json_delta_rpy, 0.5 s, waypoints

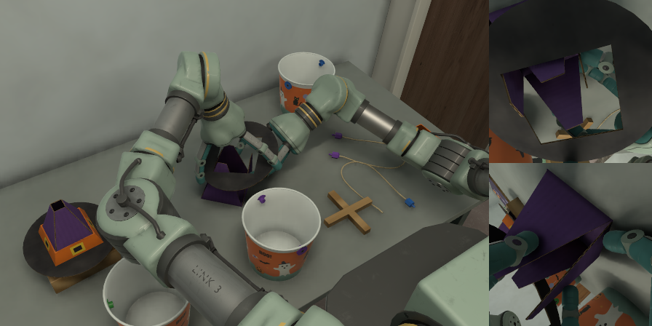R 591 -6 850, 3 86 -51, -87 -23 -43, 67, tips 0 -41 146, 36 21 147, -36 21 147. L 593 25 903, -1 -34 -94, 85 -50 17, 142, tips 0 88 142, 79 -46 140, -80 -46 140. Base. Camera 2 396 1594, 58 -38 -72, -53 -85 2

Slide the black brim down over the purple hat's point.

{"right": {"position": {"x": -0.6, "y": -38.5, "z": 3.1}, "rotation": {"roll": -0.1, "pitch": 0.2, "yaw": 0.3}, "grip": 0.48, "thumb": {"thumb_x": 0.0, "thumb_y": 0.2, "thumb_z": 0.0}, "index": {"index_x": 1.0, "index_y": 0.0, "index_z": 0.0}, "middle": {"middle_x": 0.3, "middle_y": -0.1, "middle_z": 0.0}}, "left": {"position": {"x": 5.1, "y": 10.3, "z": -11.6}, "rotation": {"roll": 2.0, "pitch": 0.2, "yaw": 0.0}, "thumb": {"thumb_x": 1.0, "thumb_y": -7.3, "thumb_z": 2.7}, "index": {"index_x": -9.3, "index_y": 5.6, "index_z": 4.8}, "middle": {"middle_x": 8.4, "middle_y": 4.7, "middle_z": 4.2}}, "base": {"forward": 0.0, "left": -0.1, "turn_left": 0.0}}
